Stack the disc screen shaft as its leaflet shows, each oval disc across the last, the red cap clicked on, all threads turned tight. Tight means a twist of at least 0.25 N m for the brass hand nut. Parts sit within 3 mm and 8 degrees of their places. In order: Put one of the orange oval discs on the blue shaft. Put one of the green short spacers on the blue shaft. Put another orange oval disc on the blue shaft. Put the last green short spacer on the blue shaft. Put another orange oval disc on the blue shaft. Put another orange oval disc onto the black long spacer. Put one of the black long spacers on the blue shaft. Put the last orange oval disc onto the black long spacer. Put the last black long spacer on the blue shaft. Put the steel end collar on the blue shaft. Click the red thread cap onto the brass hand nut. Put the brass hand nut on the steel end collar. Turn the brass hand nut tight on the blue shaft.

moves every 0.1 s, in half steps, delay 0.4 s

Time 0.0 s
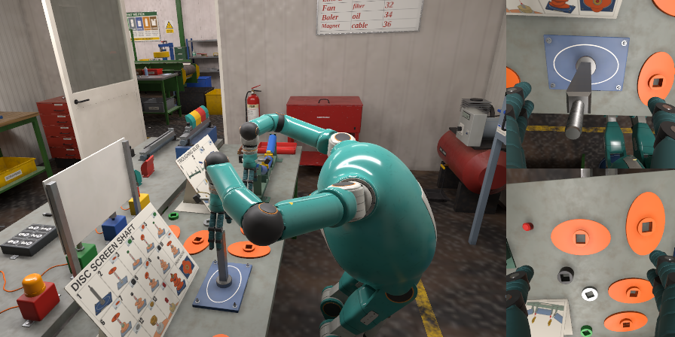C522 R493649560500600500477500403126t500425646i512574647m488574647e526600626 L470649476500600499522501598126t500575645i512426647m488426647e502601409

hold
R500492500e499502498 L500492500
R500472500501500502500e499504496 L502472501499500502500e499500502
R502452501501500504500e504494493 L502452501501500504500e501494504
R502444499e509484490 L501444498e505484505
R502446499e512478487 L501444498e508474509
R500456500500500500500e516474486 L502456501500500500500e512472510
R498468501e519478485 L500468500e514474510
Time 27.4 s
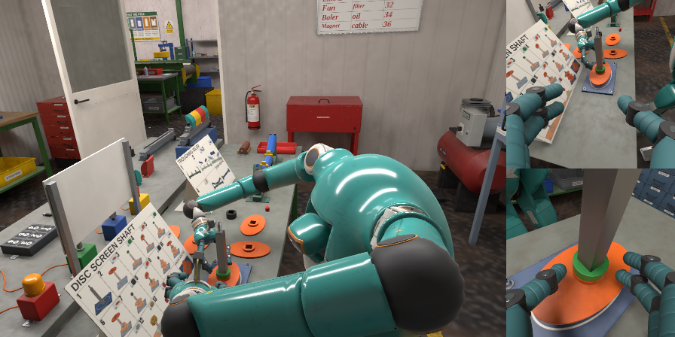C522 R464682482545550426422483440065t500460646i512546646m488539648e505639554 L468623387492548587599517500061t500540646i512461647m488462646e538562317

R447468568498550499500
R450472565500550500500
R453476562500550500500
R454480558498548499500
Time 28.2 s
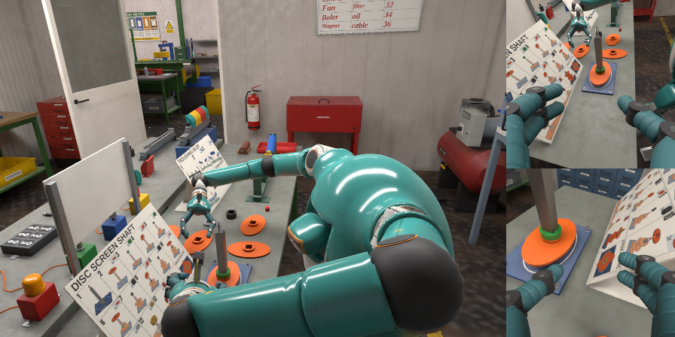C522 R441670510495550414401483496061t500460646i512539646m488538646e518629569 L468623387492548587599517500061t500540646i512461647m488462646e538562317

R451504557499550502500
R453518557501550498500
R451522557500550500500
R450528561500550500500
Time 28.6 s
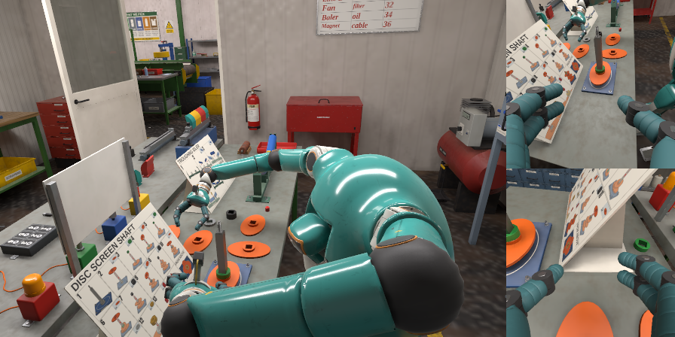C522 R431668523464550421407485532061t500460646i512539646m488538646e525625574 L468623387492548587599517500061t500540646i512461647m488462646e538562317

R447532564500550500500
R442534565500548500500
R452540553499540498500e476502489
R464544540499530498500e477508487
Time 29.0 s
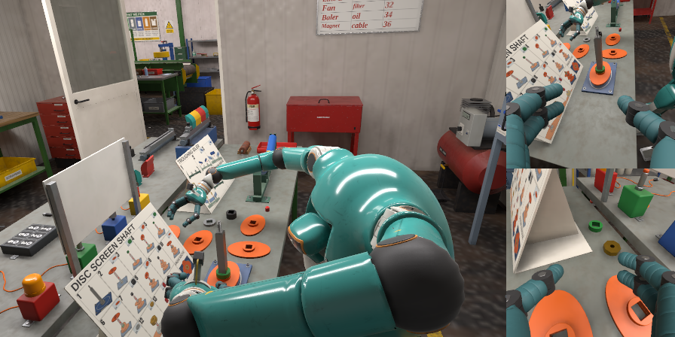C522 R419672536438550440425485564061t500460646i512539646m488538646e528625574 L468623387492548587599517500061t500540646i512461647m488462646e538562317

R479544523500518500500e483522485
R491542508
R498524501
hold
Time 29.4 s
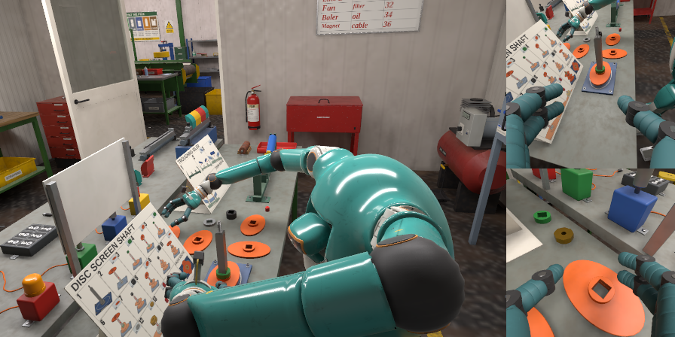C522 R408680549422550462450486585061t500460646i512539646m488538646e523627572 L468623387492548587599517500061t500540646i512461647m488462646e538562317

hold
hold
R492516500
R486530498
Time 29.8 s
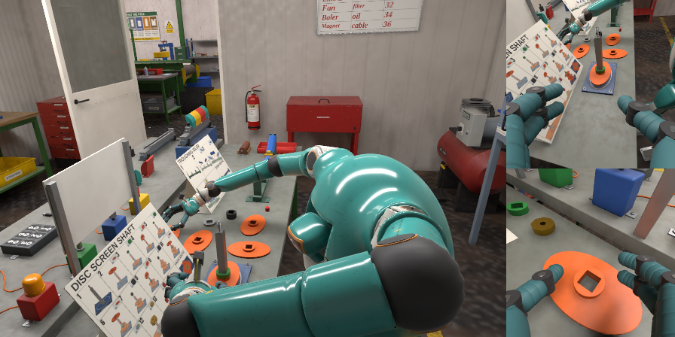C522 R406687552420550466454486588061t500460646i512539646m488538646e522632570 L468623387492548587599517500061t500540646i512461647m488462646e538562317

R487536496
R490532497
R496528499
R500524500
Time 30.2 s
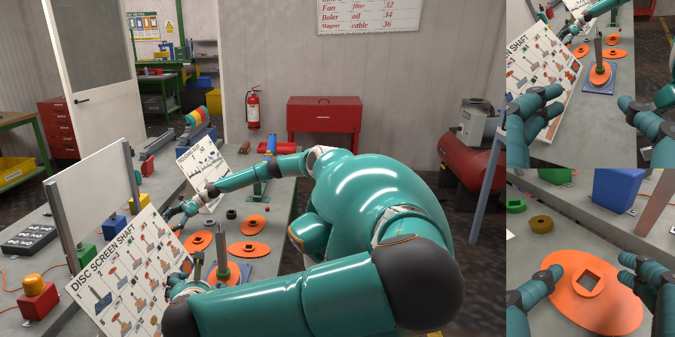C522 R404690551420550466454486588061t500460646i512539646m488538646e521635568 L468623387492548587599517500061t500540646i512461647m488462646e538562317

R500514500
hold
R500508500
hold
